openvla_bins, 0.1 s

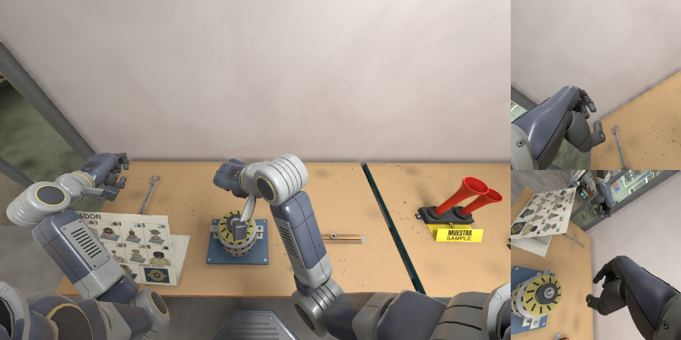R -56 57 545, 5 36 93, -89 -40 21, 14, tips 15 27 124, 15 67 125, 6 44 73, -10 40 65, -22 39 59. L -389 13 614, 0 28 96, 0 96 -28, 9, tips 17 -30 106, 18 -64 108, 7 -44 74, -10 -40 66, -21 -39 60. Base. Head 0 50. Camera 810, 0 -64 -77

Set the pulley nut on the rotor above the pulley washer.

138 127 128 126 135 139 46 128 128 128 128 128 128 128 128 129 128 128 128 128 128 128 128 128 128 128 128 128 25 128 128 128 128 128 128 128 128 128 128 128 128 128 128 128 128 128 128 128 128
